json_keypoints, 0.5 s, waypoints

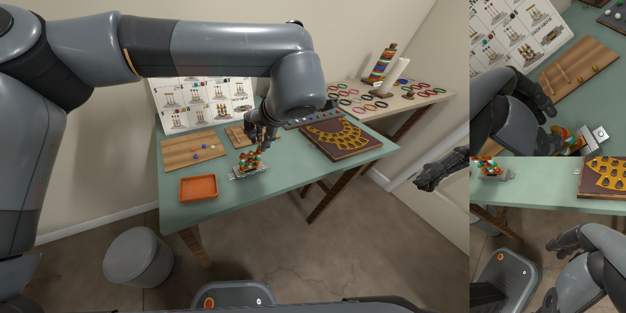R 265 -435 1015, -60 47 -65, 79 25 -56, 96, tips 17 -13 122, 29 106 123, 6 107 125, -18 107 121. L 468 -89 972, 0 0 -100, -95 -31 0, 22, tips 17 -28 124, 25 -65 125, 6 -66 125, -13 -40 66. Base. Head -2 46. Camera 131 -3 1266, 69 -2 -72, -4 -100 0
{"right": {"points": [337.8, -490.7, 1092.2, 219.5, -449.2, 1047.0, 311.3, -420.2, 982.2], "thumb": [16.9, -12.7, 121.9], "index": [29.1, 106.0, 123.5], "middle": [5.6, 107.0, 124.6], "ring": [-18.0, 106.8, 121.1]}, "left": {"points": [467.3, -88.6, 1092.4, 448.1, -95.1, 972.3, 487.6, -82.1, 972.5], "thumb": [16.5, -27.5, 123.6], "index": [25.2, -65.4, 124.7], "middle": [5.6, -65.9, 124.6], "ring": [-13.1, -39.9, 65.7]}, "base": [0.0, 0.0, 0.000], "head": [-0.036, 0.804]}

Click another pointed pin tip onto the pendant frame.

{"right": {"points": [337.5, -490.6, 1092.3, 219.2, -449.1, 1047.0, 311.0, -420.2, 982.3]}, "left": {"points": [533.3, -123.5, 1092.1, 519.8, -128.2, 971.2, 558.8, -115.2, 973.4], "thumb": [16.6, -27.1, 123.4], "index": [25.6, -65.1, 124.7], "middle": [5.6, -66.0, 124.6], "ring": [-13.2, -40.0, 66.0]}}
